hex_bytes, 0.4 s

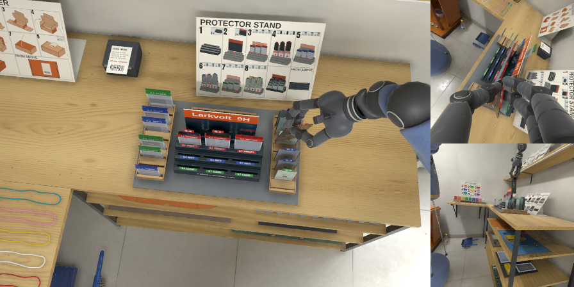R 209 979 425, -55 82 12, -24 -30 92, 0, tips 0 -12 176, 15 10 178, -15 6 176. Base. Camera 2200, 0 93 36, 100 0 0

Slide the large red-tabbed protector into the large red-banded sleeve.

87F55D86E7BF735B03FF3800800800800800800800800800800800800
